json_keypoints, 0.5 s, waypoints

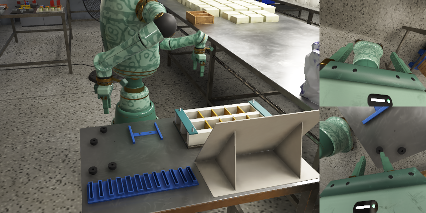R -198 -486 910, 0 1 -100, -27 -96 -2, 43. L 411 13 836, 0 0 -100, 0 -100 0, 110. Base. Camera -263 -1676 1545, 22 86 -47, 97 -24 1
{"right": {"points": [-198.1, -488.1, 1029.7, -189.1, -456.2, 910.2, -206.0, -516.5, 909.2]}, "left": {"points": [411.4, 12.8, 956.1, 411.4, -52.1, 836.1, 411.2, 77.9, 836.2]}, "base": [0.0, 0.0, 0.000]}

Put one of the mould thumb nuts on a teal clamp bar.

{"right": {"points": [-222.9, -505.2, 974.2, -214.3, -474.8, 854.2, -231.2, -535.1, 854.1]}, "left": {"points": [411.5, 13.1, 956.0, 411.4, -51.9, 836.0, 411.5, 78.1, 836.0]}, "base": [0.3, 0.3, 0.000]}
